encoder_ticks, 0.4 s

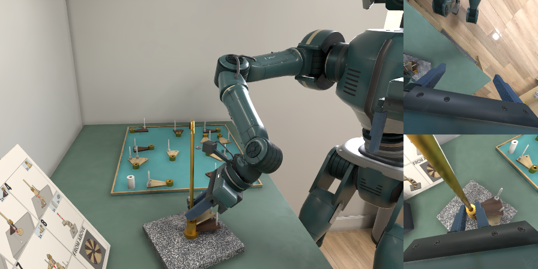R joints 87 14 -112 79 -128 88 121, 585 -151 90, 46 -51 -73, -74 -68 1, 21. L joints 97 47 -74 117 -76 106 -107, 379 174 292, 0 0 -100, 0 100 0, 110. Torso joints 362. Base. Camera 936 307 504, -59 -72 -37, -78 62 2
3040,2211,778,2947,596,3052,3420,21,3156,2580,1200,3374,1186,3255,826,110,362,0,0,2048

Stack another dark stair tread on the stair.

3027,2207,773,2933,587,3041,3424,0,3155,2579,1200,3373,1185,3255,826,110,363,0,0,2048
